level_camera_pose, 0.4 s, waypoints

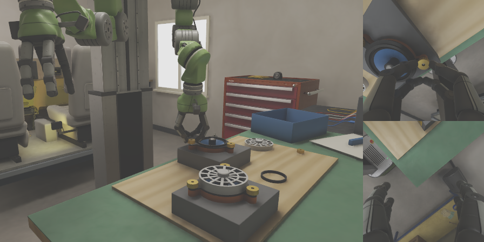R -256 67 535, 13 99 -9, 17 -11 -98, 126, tips 18 -74 147, 18 74 147, -18 74 147, -18 -74 147. L 33 253 841, -2 98 17, -99 0 -10, 18, tips 18 17 146, 18 -18 146, -18 -7 142, -18 6 142. Base. Camera 351, 0 23 97, 100 -1 0
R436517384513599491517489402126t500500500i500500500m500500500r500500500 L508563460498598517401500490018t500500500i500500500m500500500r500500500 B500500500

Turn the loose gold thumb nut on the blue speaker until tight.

L512563459512599512434500575003t500489496i500517493m500504499r500495498
